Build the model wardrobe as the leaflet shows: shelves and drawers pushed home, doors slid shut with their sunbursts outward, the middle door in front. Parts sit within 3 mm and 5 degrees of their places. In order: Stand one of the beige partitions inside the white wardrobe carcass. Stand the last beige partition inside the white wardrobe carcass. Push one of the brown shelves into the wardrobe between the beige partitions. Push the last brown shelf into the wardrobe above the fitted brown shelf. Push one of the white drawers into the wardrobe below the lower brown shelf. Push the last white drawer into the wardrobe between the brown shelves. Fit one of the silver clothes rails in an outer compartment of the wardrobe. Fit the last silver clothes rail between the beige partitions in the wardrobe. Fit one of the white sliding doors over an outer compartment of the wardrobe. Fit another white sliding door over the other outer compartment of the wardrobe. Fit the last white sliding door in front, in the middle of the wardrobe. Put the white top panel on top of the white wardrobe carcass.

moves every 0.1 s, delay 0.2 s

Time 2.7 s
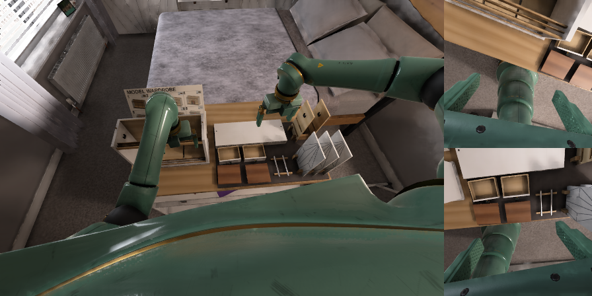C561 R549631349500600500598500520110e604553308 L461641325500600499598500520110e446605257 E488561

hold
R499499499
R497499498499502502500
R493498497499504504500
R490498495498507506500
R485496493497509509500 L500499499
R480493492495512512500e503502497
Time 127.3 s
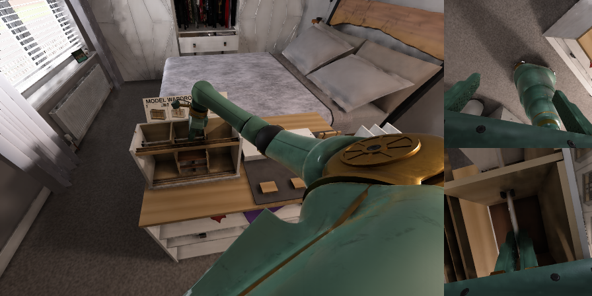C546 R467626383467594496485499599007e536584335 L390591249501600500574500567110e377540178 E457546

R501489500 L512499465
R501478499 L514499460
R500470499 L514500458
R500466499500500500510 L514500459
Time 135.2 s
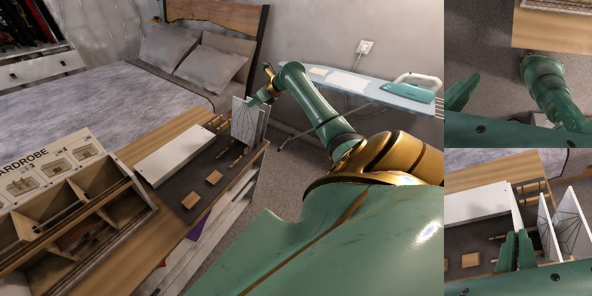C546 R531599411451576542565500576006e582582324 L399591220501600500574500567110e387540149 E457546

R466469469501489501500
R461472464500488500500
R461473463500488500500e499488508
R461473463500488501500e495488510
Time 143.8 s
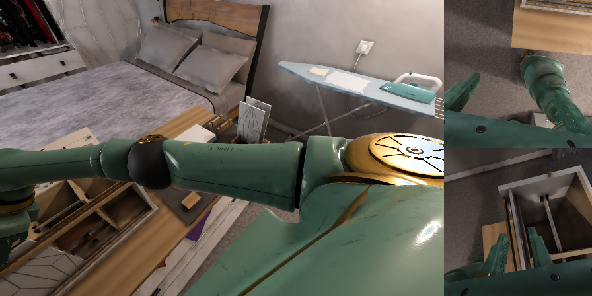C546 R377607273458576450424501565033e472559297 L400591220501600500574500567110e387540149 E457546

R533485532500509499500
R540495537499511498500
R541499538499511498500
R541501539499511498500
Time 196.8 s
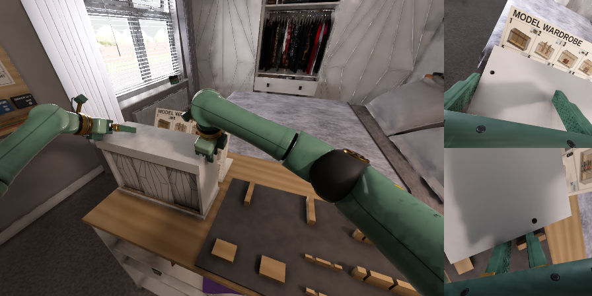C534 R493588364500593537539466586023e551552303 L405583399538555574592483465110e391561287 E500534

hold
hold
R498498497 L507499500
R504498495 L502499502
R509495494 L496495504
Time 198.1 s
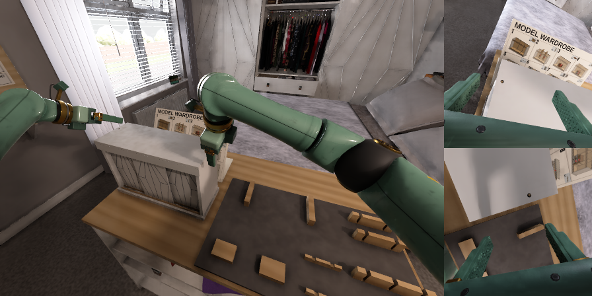C534 R498576353498593538540466585080e561547303 L396570395541554573591481464110e387555285 E500534

R497490472 L487489475
R498495485 L494495487
hold
hold
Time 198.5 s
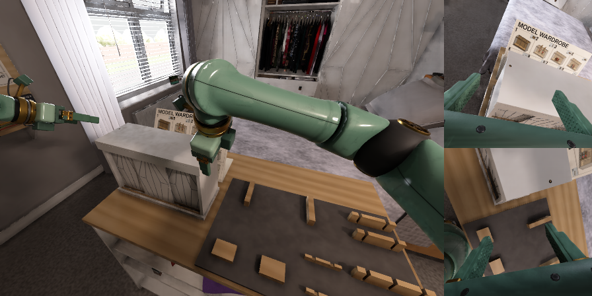C534 R495569337498592538540466585080e565538303 L387564381540554574591481464110e376555272 E500534

L500499500
hold
hold
hold
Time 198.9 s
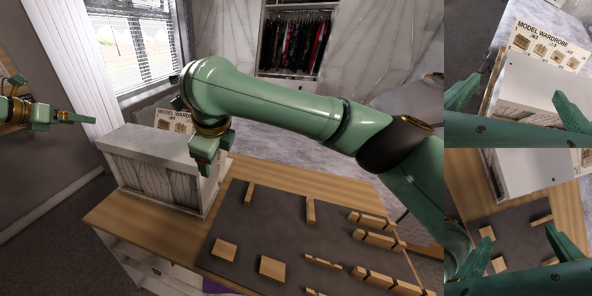C534 R495569336498593537540466585080e564537303 L386563380541555573591481463110e375555271 E500534

hold
hold
hold
hold
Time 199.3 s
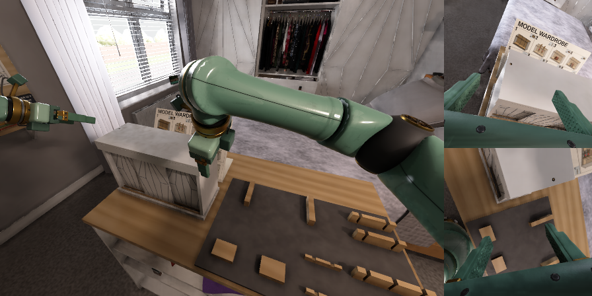C534 R495569336498593537540466585080e564537303 L386563380541555573591481463110e375554271 E500534

hold
hold
hold
hold
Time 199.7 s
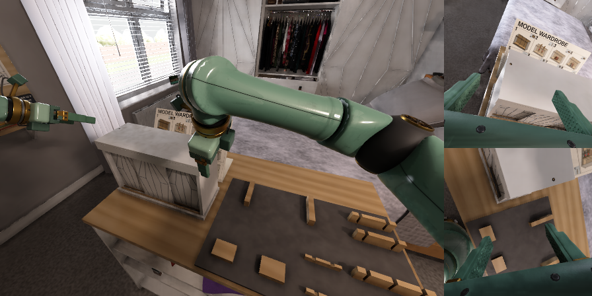C534 R495569336498593537540466585080e564537303 L386563380541555573591481463110e375554271 E500534

done
